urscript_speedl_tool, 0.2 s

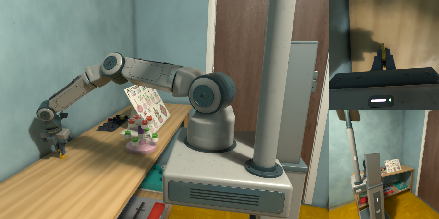R -473 492 1045, 3 96 29, 99 0 -13, 6. Base. Camera 525, 0 27 96, 100 0 0

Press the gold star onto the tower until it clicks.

speedl(in_tool([0.033, 0.001, -0.097, 0.00, 0.00, 0.00]), a=5)
rq_move(255)
set_base([0.000, 0.000, 0.00])
